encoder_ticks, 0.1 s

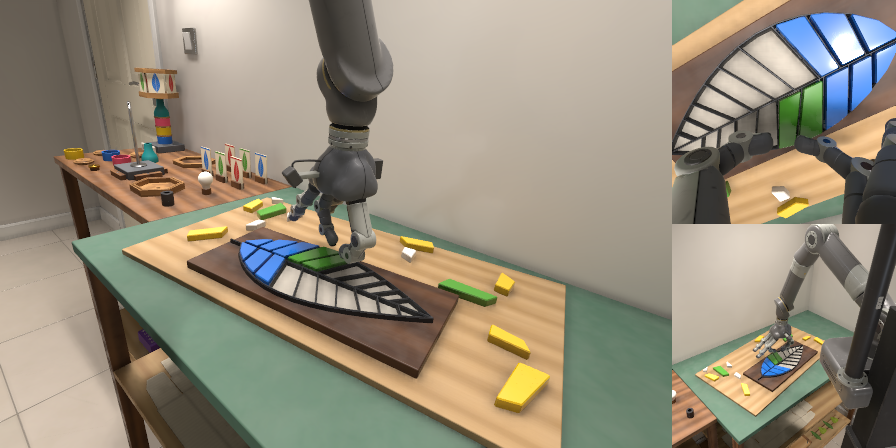R joints -24 54 -1 103 1 26 -90, 541 226 66, 0 4 -100, -18 98 4, 25, tips 0 -25 159, 30 126 156, 0 23 160, -30 123 159. Torso joints 891. Base. Camera 356 -275 339, 31 87 -39, 95 -31 6
1770,2668,2041,3216,2055,2339,1029,25,0,-25,159,30,126,156,0,23,160,-30,123,159,891,0,0,2048

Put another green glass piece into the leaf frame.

1784,2667,2017,3173,2071,2395,1069,24,0,-24,158,30,125,156,0,23,160,-30,125,156,891,0,0,2048
